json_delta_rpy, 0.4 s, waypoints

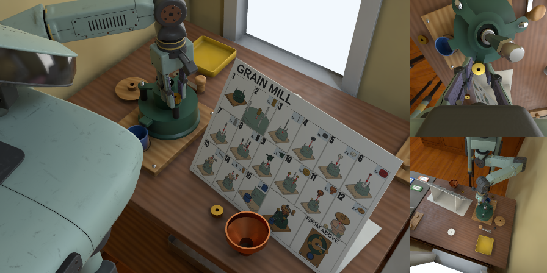R 641 22 151, 0 0 -100, 88 -48 0, 26. Base. Camera -171 -456 1004, 61 30 -73, 43 -90 -1

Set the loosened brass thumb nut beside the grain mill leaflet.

{"arm": {"position": {"x": 1.6, "y": 0.9, "z": 2.1}, "rotation": {"roll": 0.0, "pitch": 0.0, "yaw": 58.0}, "grip": 0.14}, "base": {"forward": 0.0, "left": 0.1, "turn_left": 0.0}}
